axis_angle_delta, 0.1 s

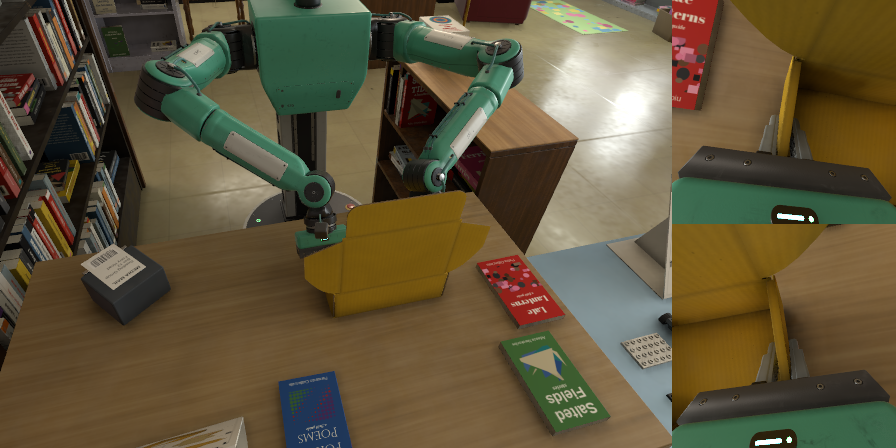R 758 -108 29, 49 0 -87, 0 -100 0, 16. L 762 127 28, 49 0 -87, 1 -100 0, 16. Base. Camera 1338 -258 750, -71 20 -67, 25 97 3

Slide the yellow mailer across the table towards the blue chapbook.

right position: 0.2 -0.1 -0.1; rotation: 0.05 -1.00 -0.03 0.6; gripper: 3.4
left position: 0.2 0.0 -0.4; rotation: -0.71 -0.70 -0.01 0.4; gripper: 3.4
base: 0.0 0.0 0.0
